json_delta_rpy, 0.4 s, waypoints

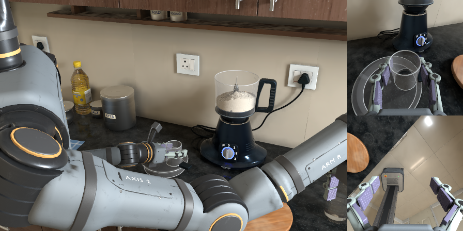R 642 -217 290, 0 0 -100, 0 -100 0, 106. L 463 358 151, 81 45 -38, 49 -87 0, 56. Camera 149 -611 801, 27 85 -45, 95 -32 -3

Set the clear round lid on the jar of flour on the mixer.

{"right": {"position": {"x": 0.5, "y": 0.4, "z": -0.2}}, "left": {"position": {"x": 73.1, "y": -32.0, "z": 146.5}, "rotation": {"roll": 0.1, "pitch": -0.2, "yaw": -13.1}, "grip": 0.44}}
